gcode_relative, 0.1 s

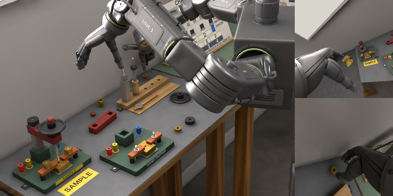R 578 -493 60, 0 0 -100, 19 -98 -1, 38, tips 13 14 104, 20 65 105, 5 65 105, -8 34 55, -18 33 51. L 441 310 472, 0 0 -100, -100 0 0, 81, tips 13 10 103, 18 -89 104, 3 -90 105, -11 -90 102, -24 -88 86. Base. Camera 3 1350 1010, 26 -83 -50, -96 -26 -7

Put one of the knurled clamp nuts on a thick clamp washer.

T1 G91 G1 X0.3 Y-0.6 Z-1.3
